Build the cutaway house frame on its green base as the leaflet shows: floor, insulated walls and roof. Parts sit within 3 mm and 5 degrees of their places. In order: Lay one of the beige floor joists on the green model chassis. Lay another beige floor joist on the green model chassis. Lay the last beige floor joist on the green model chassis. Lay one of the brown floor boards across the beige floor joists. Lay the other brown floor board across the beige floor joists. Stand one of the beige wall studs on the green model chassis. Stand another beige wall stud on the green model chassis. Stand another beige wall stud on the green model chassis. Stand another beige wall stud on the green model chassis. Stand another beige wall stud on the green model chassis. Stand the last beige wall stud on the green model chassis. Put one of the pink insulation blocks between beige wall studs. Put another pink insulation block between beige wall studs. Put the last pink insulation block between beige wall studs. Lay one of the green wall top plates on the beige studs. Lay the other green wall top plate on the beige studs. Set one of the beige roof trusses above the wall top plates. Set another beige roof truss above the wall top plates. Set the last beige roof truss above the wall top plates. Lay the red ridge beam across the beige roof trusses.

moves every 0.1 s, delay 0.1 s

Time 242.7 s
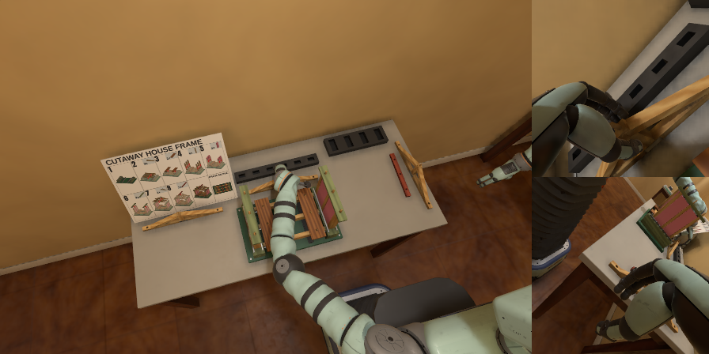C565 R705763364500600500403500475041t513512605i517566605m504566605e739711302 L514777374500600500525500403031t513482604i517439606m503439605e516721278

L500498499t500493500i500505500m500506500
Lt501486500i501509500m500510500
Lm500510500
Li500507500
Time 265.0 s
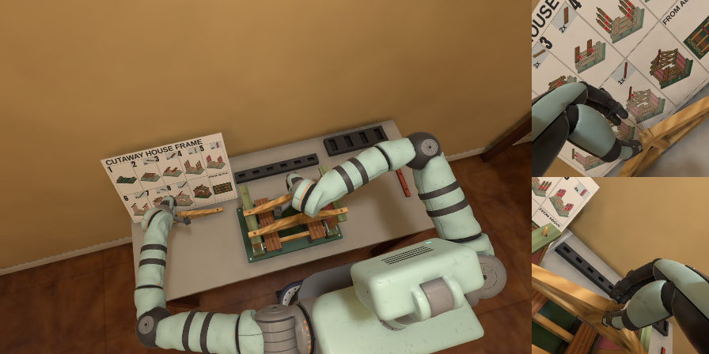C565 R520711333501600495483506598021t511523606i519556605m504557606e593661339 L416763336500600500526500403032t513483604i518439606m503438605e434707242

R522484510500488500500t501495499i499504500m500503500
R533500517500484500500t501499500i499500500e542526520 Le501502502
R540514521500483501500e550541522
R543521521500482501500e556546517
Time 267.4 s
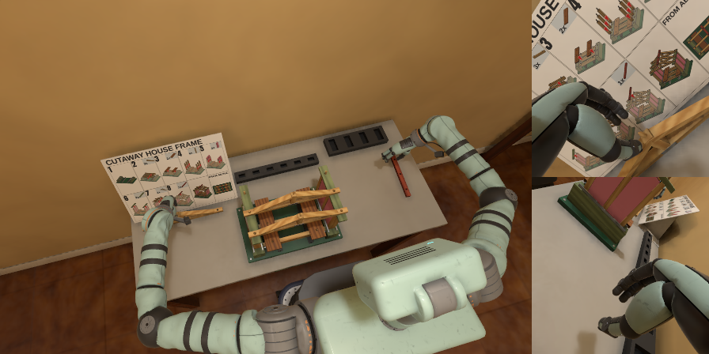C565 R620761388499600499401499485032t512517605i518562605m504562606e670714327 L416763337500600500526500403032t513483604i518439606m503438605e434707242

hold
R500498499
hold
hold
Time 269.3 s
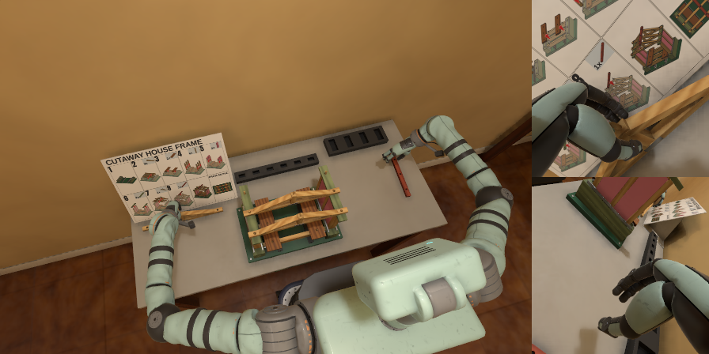C565 R621763389500600500402500483032t512517605i518562605m504562606e669716328 L417777337500600500526500403032t513483604i518439606m503438605e437715244

Lt501493500i500506500m500506500
Lt501486500i500509500m500509501
Li500509500m500509500
Li500507500m500507500
Lt500494500
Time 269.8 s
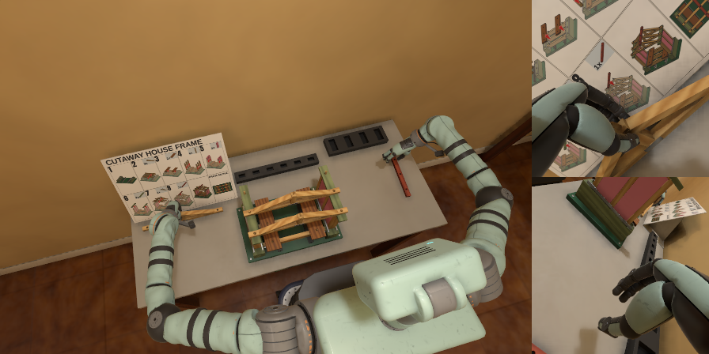C565 R621763389500600500402500483032t512517605i518562605m504562606e669716328 L417777337500600500526500403014t514472605i518446606m503446606e437715244

Lt500491498i500507498m500507498
Lt501486496i500509497m501509497
Lt501482494i500511496m501511496
Lt501480494i500512496m501512496
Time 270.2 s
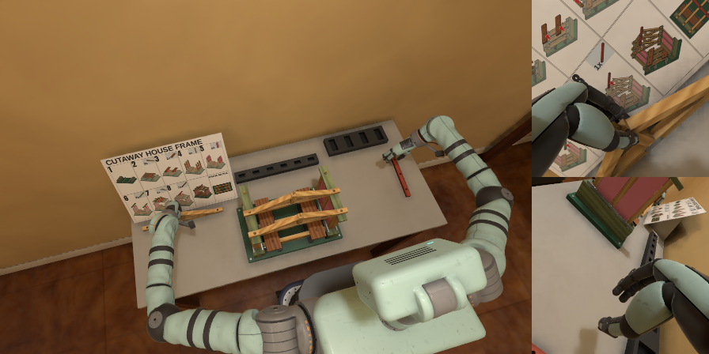C565 R622763389500600500402500483032t512517605i518562605m504562606e669716328 L417776337500600500526500403012t513472606i518449606m504449606e437715244

Lt500479493i499513495m500512495
Lt500477492m500513494
hold
L501497499
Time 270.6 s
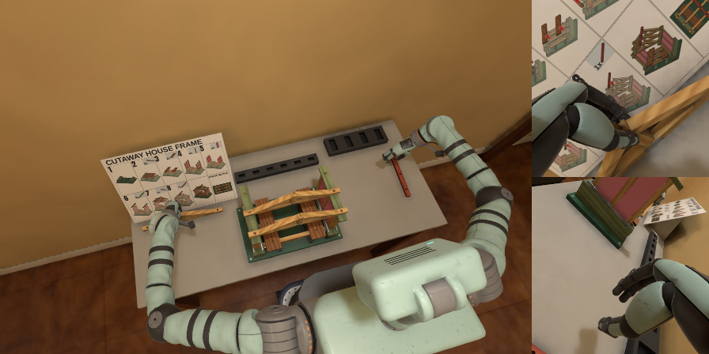C565 R621763389500600500402500483032t512517605i518562605m504562606e669716328 L417776337500600500526500403011t513473606i518450605m503450606e436715244

L504486501
L509473503
L521466509
L531463514
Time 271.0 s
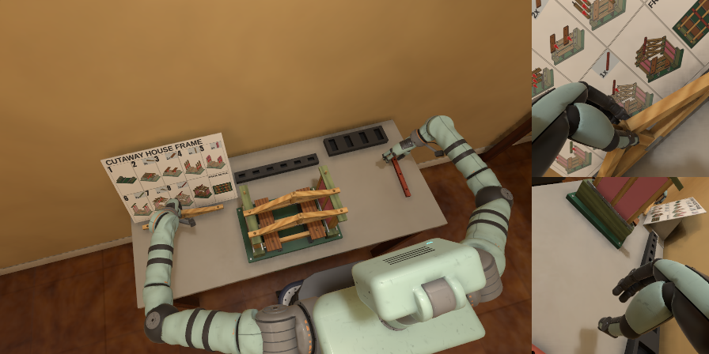C565 R621763389500600500402500483032t512517605i518562605m504562606e669716328 L419769339500600500526500403011t513473606i518450605m503450606e435711245

L536462516
L536463517
L536463517
L537463517
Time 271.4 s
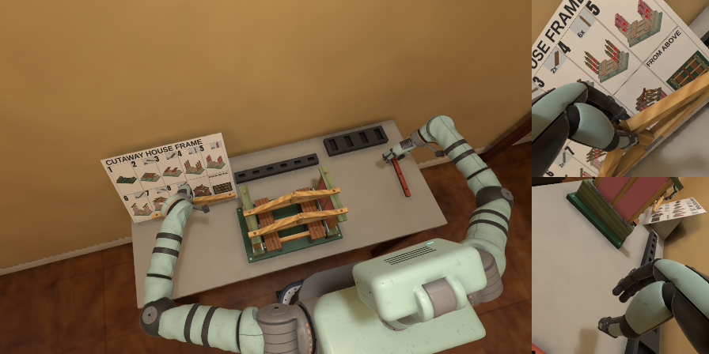C565 R622763389500600500402500483032t512517605i518562605m504562606e669716328 L433755346500600500526500404011t513473606i518450605m503450606e435707249

L538464516
L538464516
L539465515500500500500
L540465512
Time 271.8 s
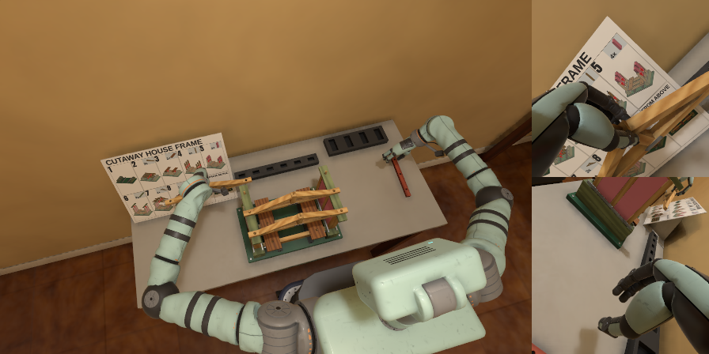C565 R621763389500600500402500483032t512517605i518562605m504562606e669716328 L452738355500600500526500404011t513473606i518450605m503450606e436702263

L541466508
L543468504
L545470499
L546471496
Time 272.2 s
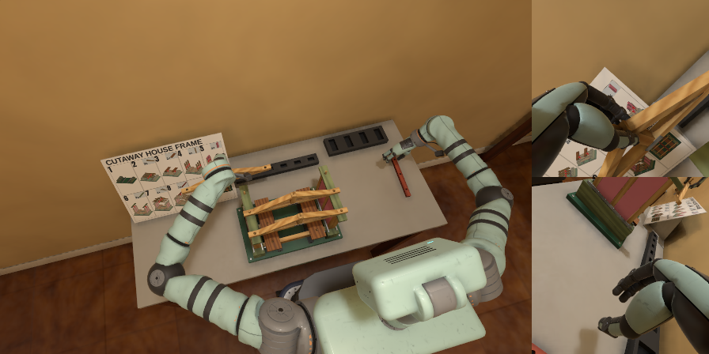C565 R622763389500600500402500483032t512517605i518562605m504562606e669716328 L470724358499600500527500404011t513473606i518450605m503450606e440697274

L546473492
L547475490
L547476489
L547477488
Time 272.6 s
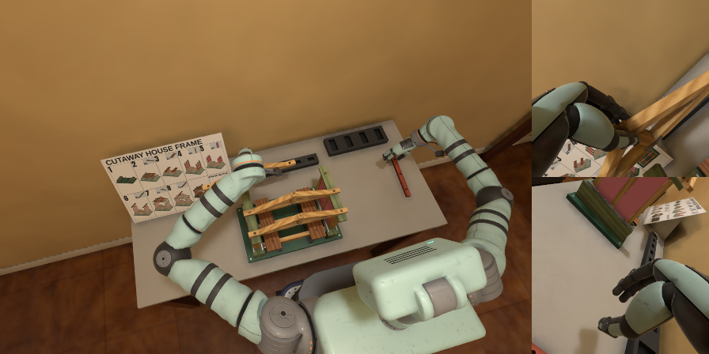C565 R622763389500600500402500483032t512517605i518562605m504562606e669716328 L492713355499600500527501404011t513473606i518450605m503451606e445688285

L547477488
L546479488e524478526
L535490491
L522502494
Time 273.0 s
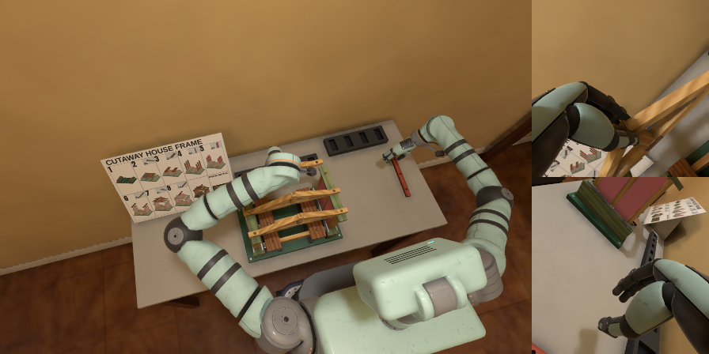C565 R622763389500600500402500483032t512517605i518562605m504562606e669716328 L512704351499600500526501404011t513473606i518450605m503451606e454678296

L510503496
hold
L499499498500500499500
hold
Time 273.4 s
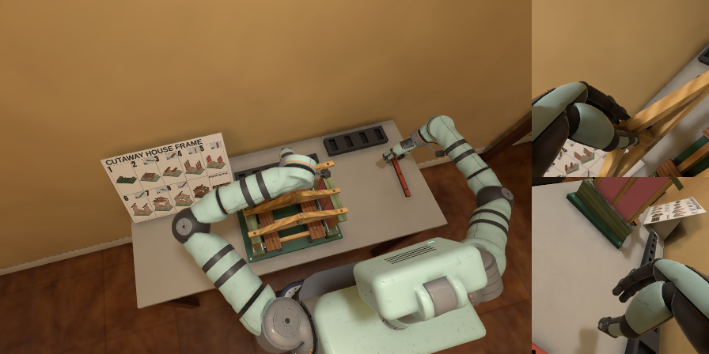C565 R622763389500600500402500483032t512517605i518562605m504562606e669716328 L516706350499600500526500404011t513473606i518450605m503451606e456678297

hold
hold
hold
L498498498
hold
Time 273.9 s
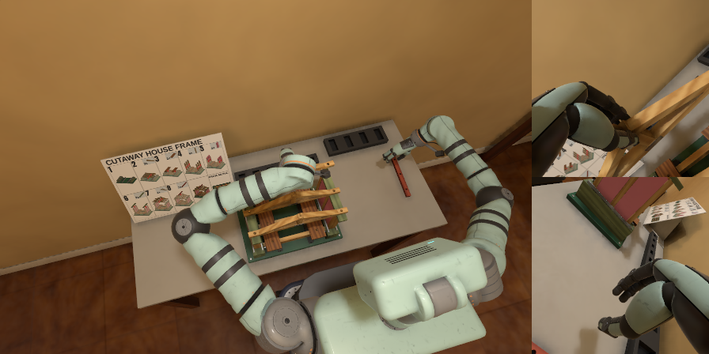C565 R622763389500600500402500483032t512517605i518562605m504562606e669716328 L516706350500600500527500404011t513473606i518450605m503451606e456678297

L498499499
L499499499
hold
hold
L499500499497502500500
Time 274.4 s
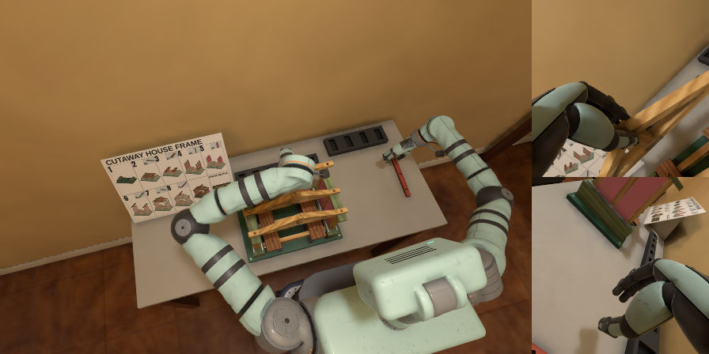C565 R622763389500600500402500483032t512517605i518562605m504562606e669716328 L516706350500600500527500404011t513473606i518450605m503451606e455678297

L499503500495505499500
L500506500
L500508499
L499505499500500500500
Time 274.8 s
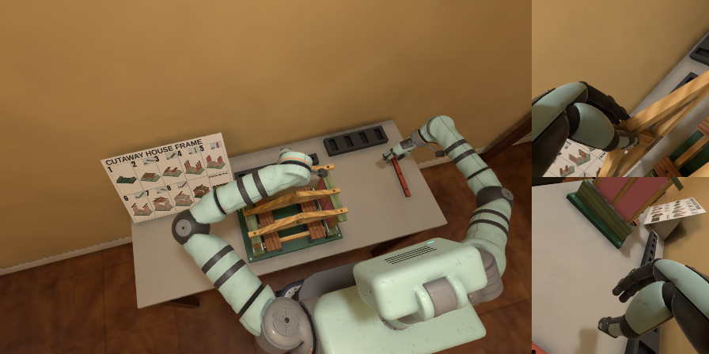C565 R622763389500600500402500483032t512517605i518562605m504562606e669716328 L516708351501600495522495403011t513473606i518450605m503451606e455681297

L499501499
hold
hold
L500500498
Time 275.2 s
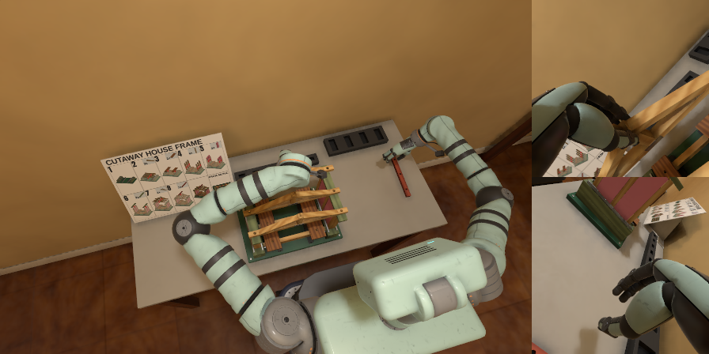C565 R622763389500600500402500483032t512517605i518562605m504562606e669716328 L516709351501600495522495403011t513473606i518450605m503451606e455682297

L500502498
L499504499
L499506499
L499506498
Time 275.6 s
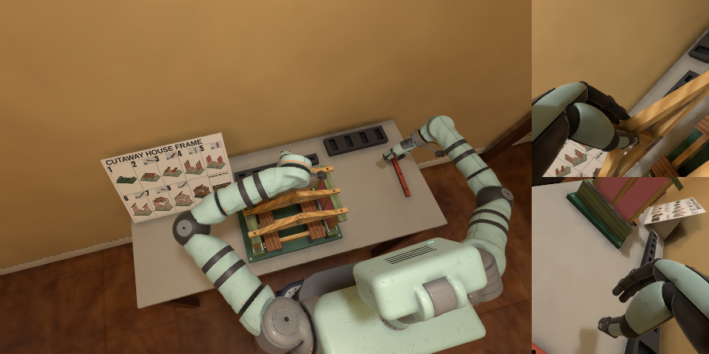C565 R622763389500600500402500483032t512517605i518562605m504562606e669716328 L516712351501600495522495403011t513473606i518450605m503451606e455683297

L499506498
L500506498
L500506498
hold
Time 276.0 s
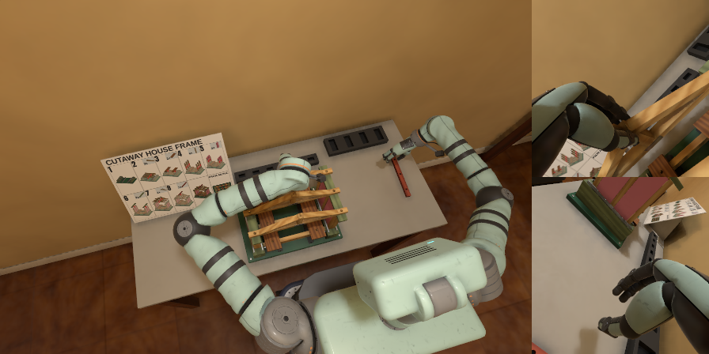C565 R622763389500600500402500483032t512517605i518562605m504562606e669716328 L516715350501600495522495403011t513473606i518450605m503451606e455685297

hold
hold
R511504497 L499499499t499497499i499500500m500499500
R525510495 L499500499t501500500i500501500m500501500
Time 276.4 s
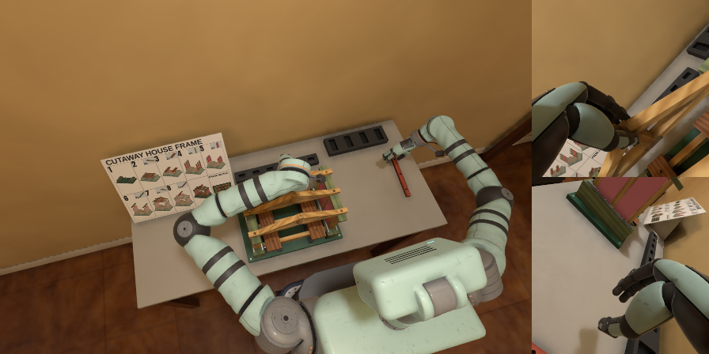C565 R622763389500600500402500482032t512517605i518562605m504562606e669716328 L516716350501600495522495403011t513473606i518450605m503451606e455686297

R534516493500499500500 L500499498t500501500i500499500m500499500
R537521492500499499500 L500498498t500501500i500499500m500499500
R526524494 Lt500501500i500498500m500498500
R511523496 L499496499t500502500i500497500m500497500
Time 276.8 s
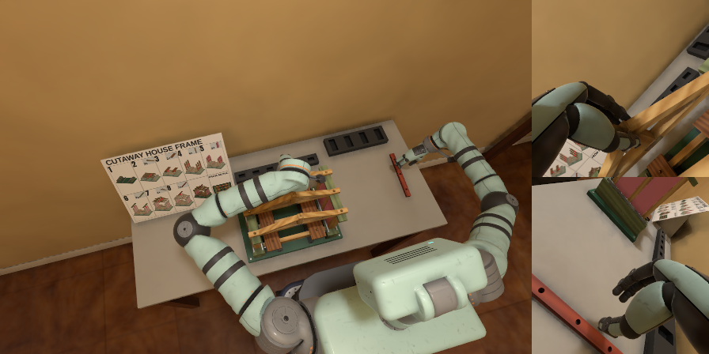C565 R638774387500600500402500482032t512517605i518562605m504562606e672719323 L516716350501600495522495403016t513476606i518448606m503448606e455686297

R502513498 L499486499t500507499i500492500m500493500e502495502
R499503499 L497475498t500508498i500489499m500490499e502488501
L490471497t500506498i500493499m500493499
R500498498 L479472496t500503499i500497500
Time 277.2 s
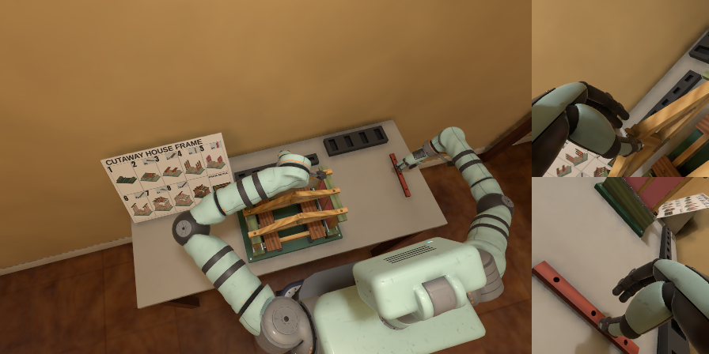C565 R639778387500600500402500482032t512517605i518562605m504562606e671720323 L514707350501600495522495403031t513483605i518439605m503440605e454681296

L465483494
L455495493t500499500
L451500492t500499500e476512468
L450500492e479513468
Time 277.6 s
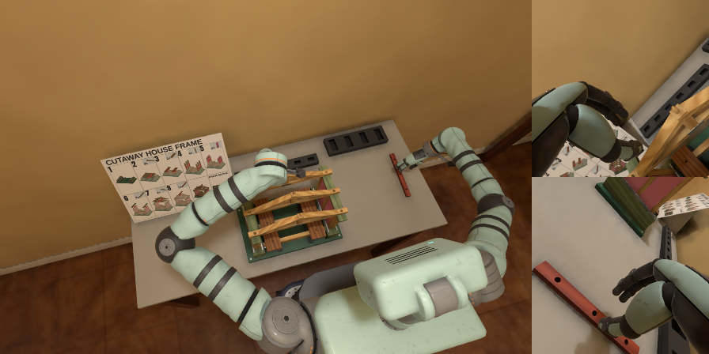C565 R639778386500600500402500482032t512517605i518562605m504562606e671721323 L496703348501600495522495403032t513483604i518438605m503439605e444682283

L451501493e481511467
L451502493e485509469
L451501492
L452501492
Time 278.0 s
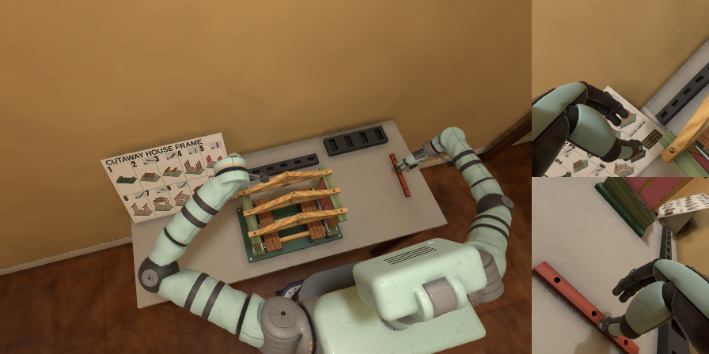C565 R639778386500600500402500482032t512517605i518562605m504562606e671721323 L474704344501600495522495403032t513483604i518438605m503439605e437686267

L451502493
L451502493
L452502492
L452503492e497504482
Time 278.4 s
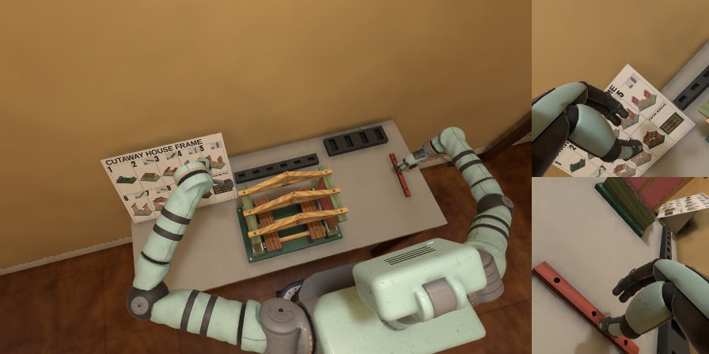C565 R638778386500600500402500482032t512517605i518562605m504562606e671721323 L452706341501600495522495403032t513483604i518438605m503439605e434686254

L452503493
L455504493
L466508494
L478510496
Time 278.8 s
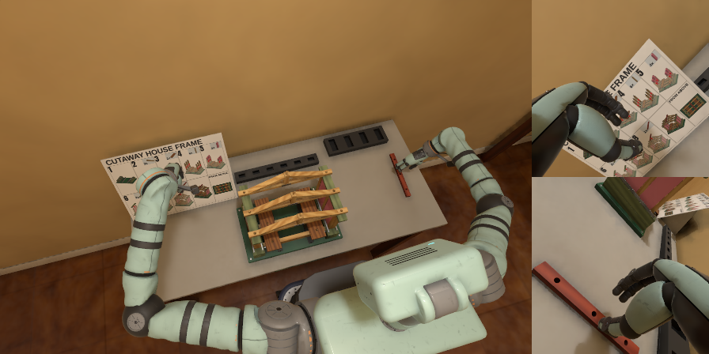C565 R638778386500600500402500482032t512517605i518562605m504562606e671720323 L434708339501600495522495403032t513483604i518438605m503439605e433687249

L490507498
hold
hold
hold
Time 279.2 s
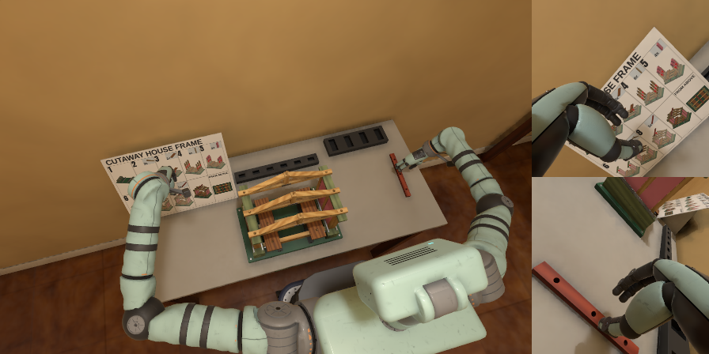C565 R638778386500600500402500482032t512517605i518562605m504562606e671720323 L430711338501600495522495403032t513483604i518438605m503439605e433688247

hold
hold
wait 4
R500510499
R499522499
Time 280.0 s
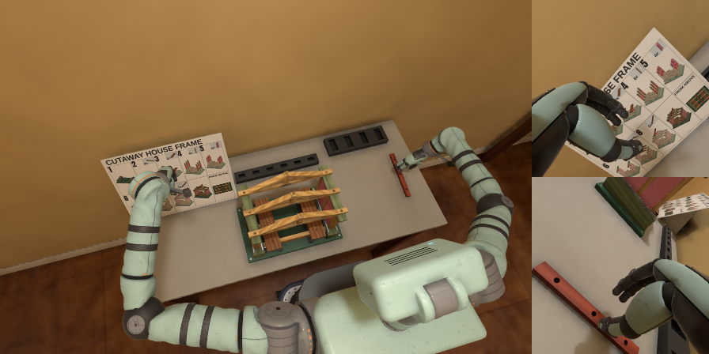C565 R638778386500600500402500482032t512517605i518562605m504562606e671720323 L430710338501600495522495403032t513483604i518438605m503439605e433688247

R499527499 L501499499
R499525498
R500514498
hold
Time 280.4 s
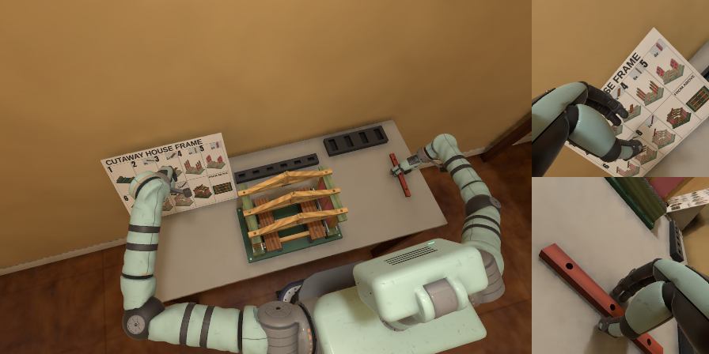C565 R638790386500600500402500482032t512517605i518562605m504562606e665726324 L431711338501600495522495403032t513483604i518438605m503439605e433688247

hold
hold
R500499499t501507500i500494500m500494500
Rt502514500i500491500m500491500
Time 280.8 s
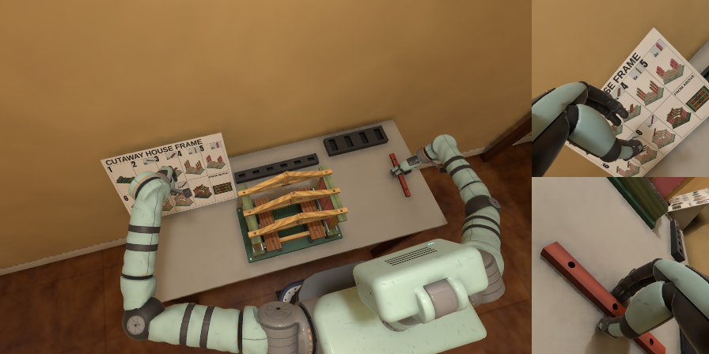C565 R638790386500600500402500482032t512517605i518562605m504562606e665726324 L431711338501600495522495403032t513483604i518438605m503439605e433688247

hold
Rt501508500i500495500
Rt500506499i500496499m499497499
Rt500509498i500494499m499495498
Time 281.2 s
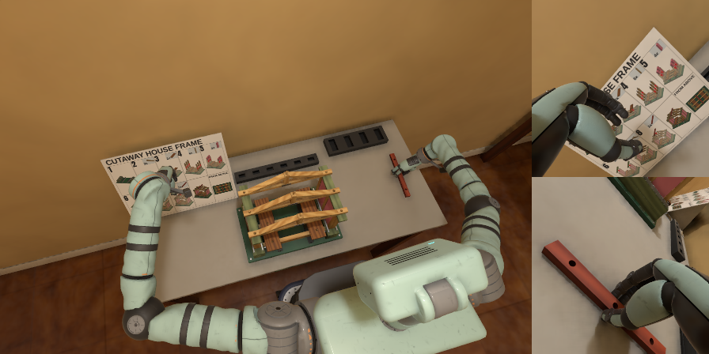C565 R638790386500600500402500482015t514527606i518554606m504554606e665726324 L431711338501600495522495403032t513483604i518438605m503439605e433688247

Rt500513496i500493498m499493497
Rt500515496i500491498m500492497
Rt500515495i499490497m501491496
Rt500516495i499489497m502490496
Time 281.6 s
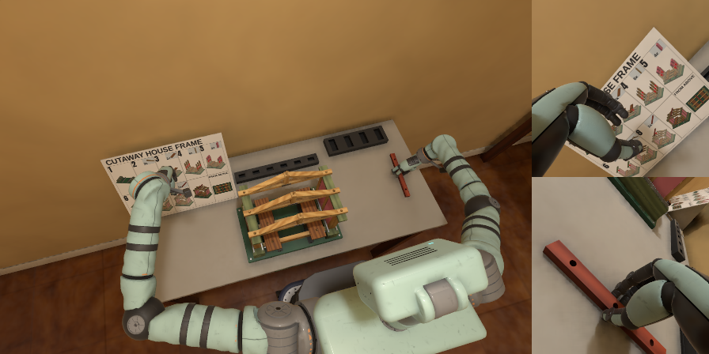C565 R638790386500600500402500482013t513527605i518553606m503553605e665726324 L431711338501600495522495403032t513483604i518438605m503439605e433688247

hold
hold
R496486497
R491474495
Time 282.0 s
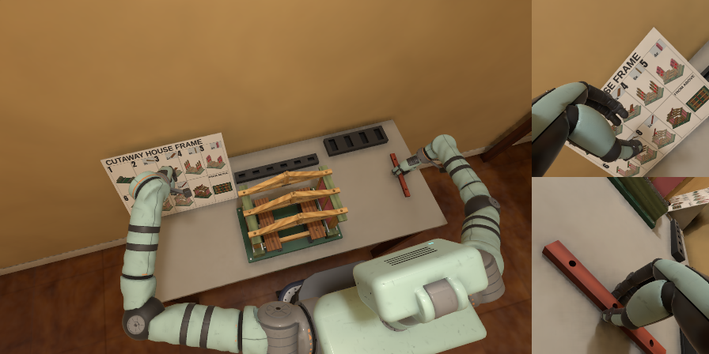C565 R637788386500600500402500482013t513527606i518552606m504552605e667725323 L431711338501600495522495403032t513483604i518438605m503439605e433688247

R481469491500499500500
R470466486
R465465483
R464465483500499501500
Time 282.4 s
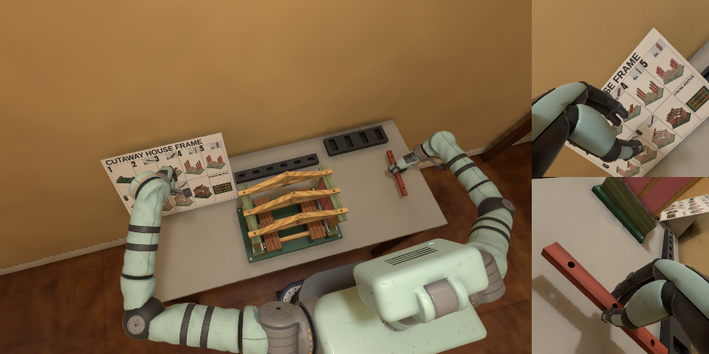C565 R626774380501600500402501481013t513527606i518552606m504552605e673720320 L431711338501600495522495403032t513483604i518438605m503439605e433688247

R464465484
R464465484
R463465483499499501500
R463465484
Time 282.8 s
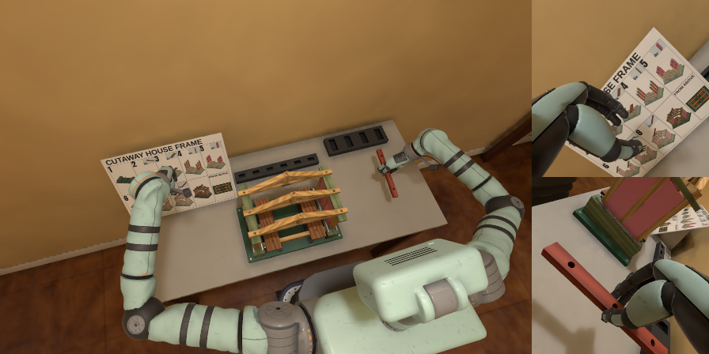C565 R610759373501600501402501480013t513527606i518552606m504552605e674715322 L431711338501600495522495403032t513483604i518438605m503439605e433688247

R464466484
R464466483500499501500
R463465483
R463466483499499501500
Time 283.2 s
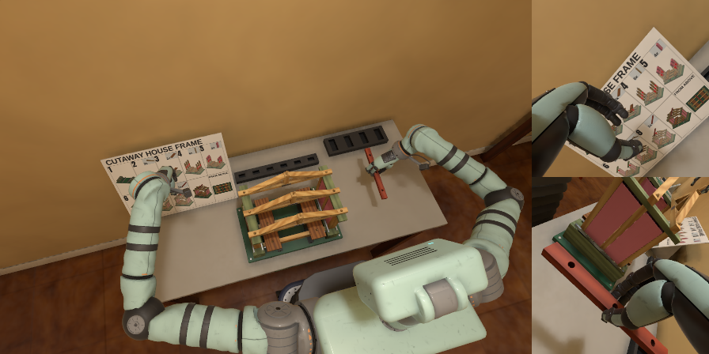C565 R593744366501600501402501479013t513527606i518552606m504552605e671710328 L430711338501600495522495403032t513483604i518438605m503439605e433688247

R463467483
R462468483500499501500
R462470483500499501500
R462471482
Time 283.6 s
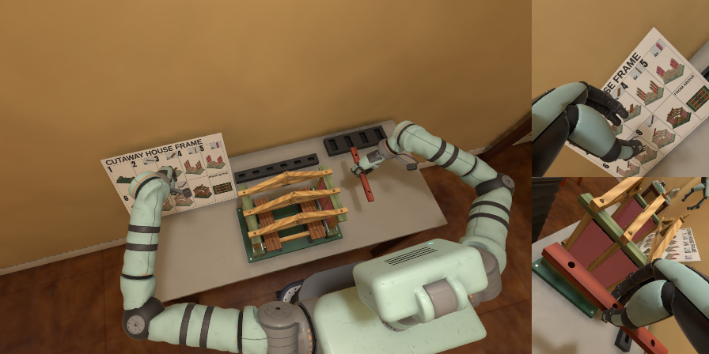C565 R576731358501600500403501477013t513527606i518552606m504552605e662704336 L430711338501600495522495403032t513483604i518438605m503439605e433688247

R461472481500499501500
R460474481
R459475482500499501500
R459475481
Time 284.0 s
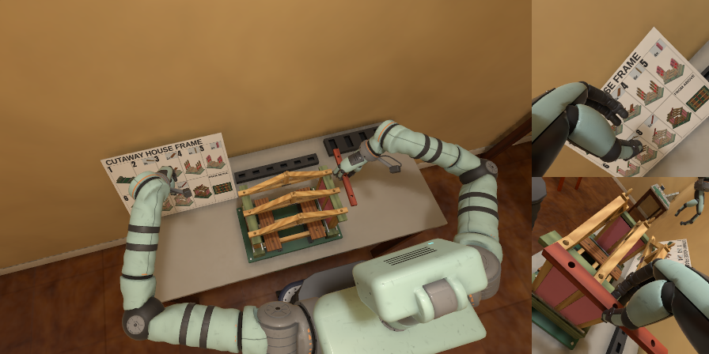C565 R558719350501600500403501476013t513527606i518552606m504552605e647698344 L430711338501600495522495403032t513483604i518438605m503439605e433688247

R460474481 L501498499
R460475481500499501500
R460476481
R460476481
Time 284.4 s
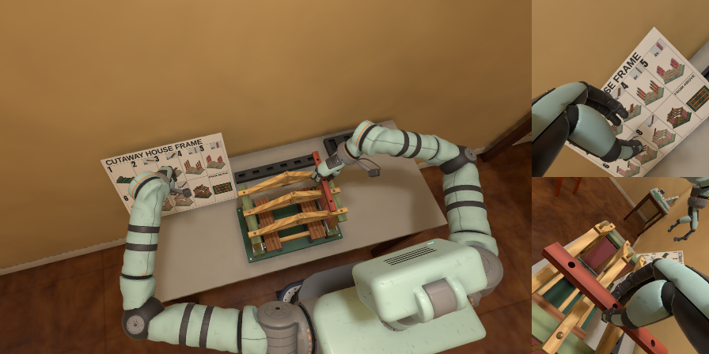C565 R539709342501600500403501475013t513527606i518552606m504552605e629689349 L430711338501600495522495403032t513483604i518438605m503439605e433688247

R460476481500499501500e456486503
R462478482e458487500
R470490486
R482501491
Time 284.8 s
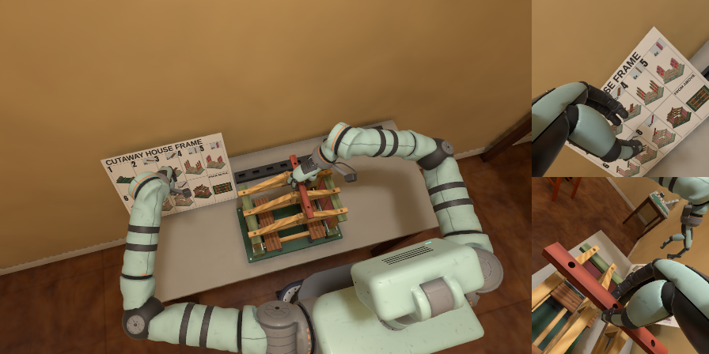C565 R522701334501600500403501474013t513527606i518552606m504552605e612683349 L430711338501600495522495403032t513483604i518438605m503439605e433689247

R493503496
R500500498
hold
hold
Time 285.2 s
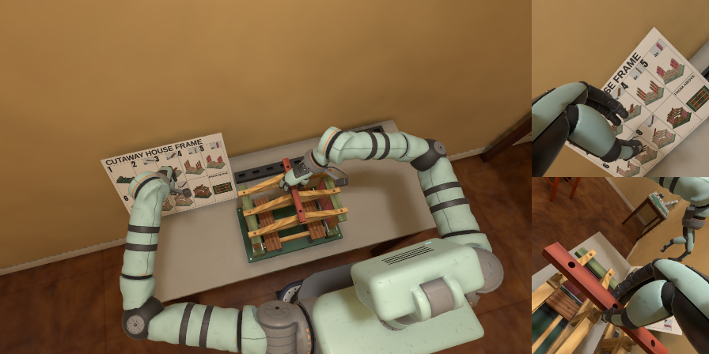C565 R520703333500600500403500474013t513527606i518552606m504552605e610683349 L430711338501600495522495403032t513483604i518438605m503439605e433689247

hold
R501500499499498498500
R501502499498496497500
R501503500498498498500
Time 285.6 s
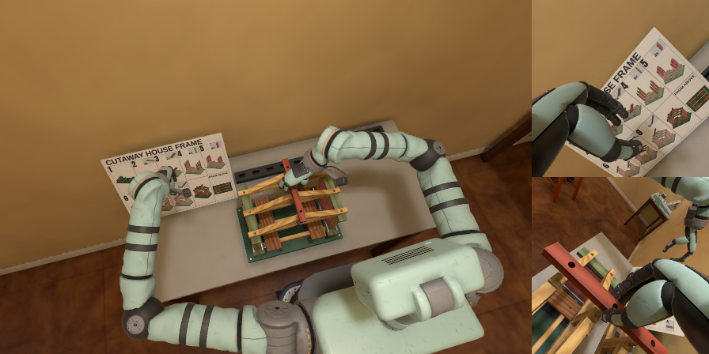C565 R520703333503600498404502471013t513527606i518552606m504552605e609684348 L430711338501600495522495403032t513483604i518438605m503439605e433689247

R502503500
R502501499
hold
hold
hold
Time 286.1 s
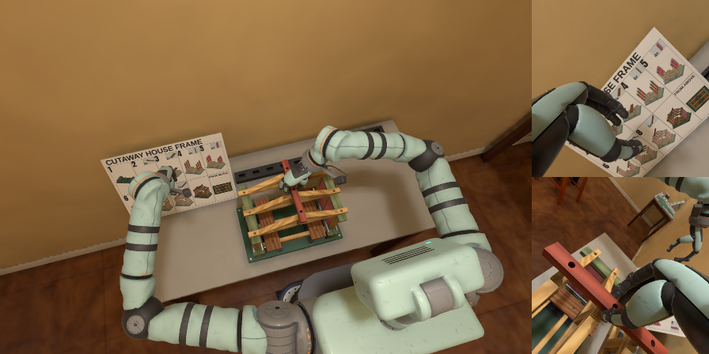C565 R520705333504600497404503471013t513527606i518552606m504552605e609684348 L430711338501600495522495403032t513483604i518438605m503439605e433689247

hold
R502499499
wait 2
R502500499
R502502499
R502504499
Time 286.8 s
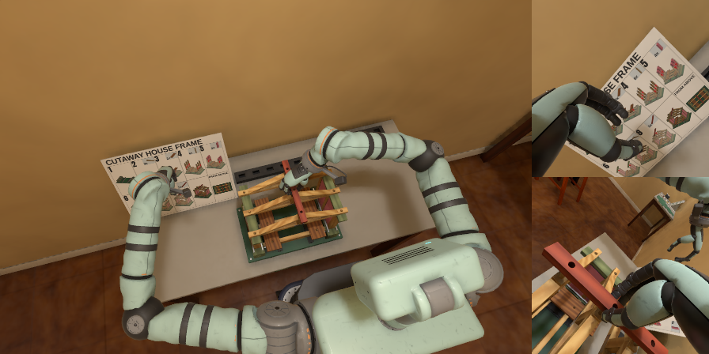C565 R520705333504600497404503471013t513527606i518552606m504552605e609684348 L430711338501600495522495403032t513483604i518438605m503439605e433689247

R502505499
R501504499
R501502499
R501501499
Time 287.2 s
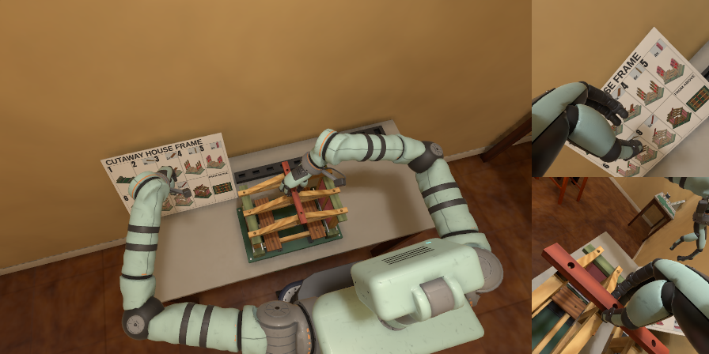C565 R520708333504600498404503471013t513527606i518552606m504552605e609686349 L430711338501600495522495403032t513483604i518438605m503439605e433689247

hold
hold
R502498499
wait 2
R501502499
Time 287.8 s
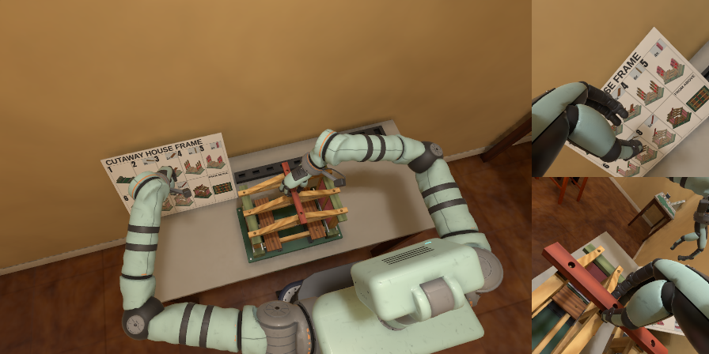C565 R520708333504600497404503471013t513527606i518552606m504552605e610687349 L430711338501600495522495403032t513483604i518438605m503439605e433689247

R501506499
hold
hold
hold
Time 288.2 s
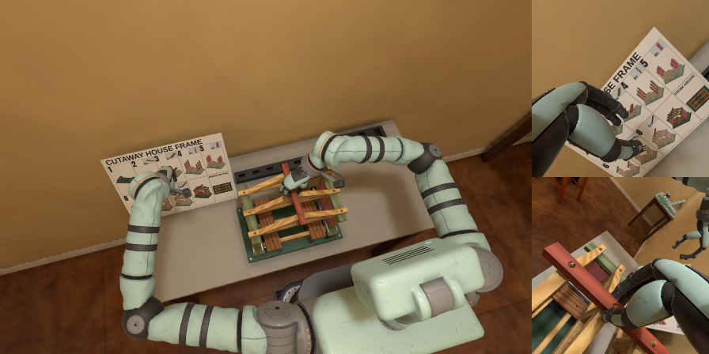C565 R520710333504600497404503471013t513527606i518552606m504552605e610688349 L430711338501600495522495403032t513483604i518438605m503439605e433689247

R502499499t499502499i500500499m499500500
R502500499t500501500i500499500m500499500
Rt500499500i500501500m500501500
R501498499t500499500i500501500m501501500
Rt500499500i500502500m500502500
